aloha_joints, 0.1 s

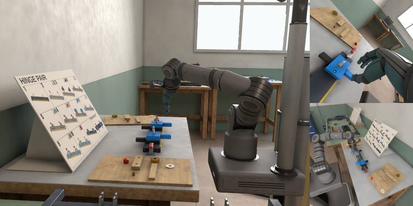R joints 87 -64 63 119 24 75 56, 367 -29 93, 3 -1 -100, 3 -100 1, 30, tips 13 18 105, 20 62 106, 5 58 104. Torso joints 403. Base. Camera 336 1143 327, 7 -98 -17, -100 -7 2
[1.519, -1.113, 1.100, 2.070, 0.426, 1.301, 0.977, 0.37, 0.013, 0.018, 0.105, 0.020, 0.062, 0.106, 0.005, 0.058, 0.104, 0.403, 0.000, 0.000, 0.000]

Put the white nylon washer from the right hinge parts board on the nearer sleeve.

[1.519, -1.113, 1.100, 2.070, 0.427, 1.301, 0.977, 0.63, 0.013, -0.007, 0.104, 0.014, 0.087, 0.105, 0.005, 0.037, 0.072, 0.403, 0.000, 0.000, 0.000]
